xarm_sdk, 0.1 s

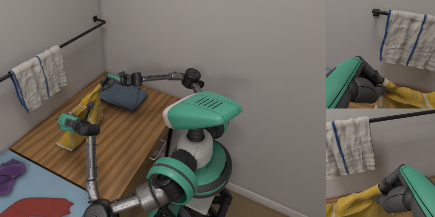R 656 -86 1134, 45 61 -65, 88 -40 24, 0, tips 14 43 123, 21 51 126, 2 46 125, -13 47 121, -27 49 109. L 633 163 1132, 56 -54 -63, -81 -53 -26, 0, tips 13 -43 124, 22 -50 126, 3 -48 126, -12 -47 122, -28 -49 109. Base. Camera -86 669 1952, 31 -67 -67, -87 -49 9
right.set_servo_cartesian([656.0, -85.5, 1133.9, 159.9, -46.6, 80.4])
right.set_gripper_position(0)
right.move_thumb(14.1, 43.3, 123.4)
right.move_index(21.4, 51.0, 125.7)
right.move_middle(2.4, 46.3, 124.9)
right.move_ring(-12.8, 47.0, 121.4)
right.move_little(-27.1, 49.3, 109.4)
left.set_servo_cartesian([633.1, 163.3, 1131.6, -157.4, -47.2, -73.9])
left.set_gripper_position(0)
left.move_thumb(13.2, -43.4, 124.0)
left.move_index(21.8, -50.5, 125.7)
left.move_middle(2.8, -47.8, 126.0)
left.move_ring(-12.1, -46.9, 122.1)
left.move_little(-27.8, -48.8, 109.3)
base.move(0.0, 0.0, 0.0)

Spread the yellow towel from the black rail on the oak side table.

right.set_servo_cartesian([637.0, -86.7, 1114.7, 159.9, -42.3, 82.4])
right.move_thumb(19.4, 74.9, 106.1)
right.move_index(19.3, 31.3, 116.4)
right.move_middle(5.1, 37.8, 120.2)
right.move_ring(-12.7, 47.4, 121.3)
right.move_little(-27.1, 49.2, 109.4)
left.set_servo_cartesian([614.9, 161.4, 1112.4, -157.8, -43.2, -75.5])
left.move_thumb(19.7, -77.7, 105.2)
left.move_index(18.7, -29.5, 116.0)
left.move_middle(5.2, -36.8, 119.9)
left.move_little(-27.9, -49.0, 109.3)
base.move(0.0, -0.1, 0.0)
